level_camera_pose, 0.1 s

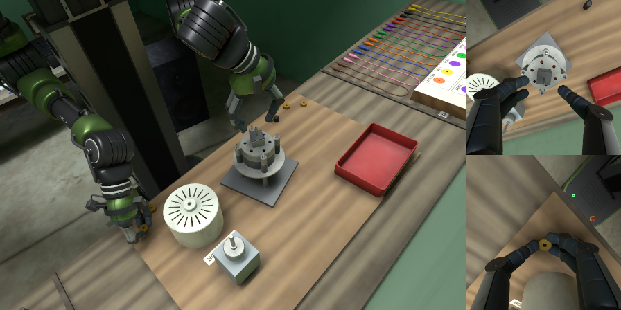R -296 629 329, 0 100 2, -4 -2 100, 11, tips 0 -15 144, 12 13 146, -12 14 146. L 2 440 480, 0 100 0, 97 0 23, 45, tips 0 32 146, 12 -31 147, -12 -31 147. Base. Camera 658, -9 75 65, 99 11 0
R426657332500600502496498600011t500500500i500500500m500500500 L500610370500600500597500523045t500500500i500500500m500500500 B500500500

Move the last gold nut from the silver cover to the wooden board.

R426657332500600502496498600000t500505498i500495498m500495498 L500611370500600500597500523045
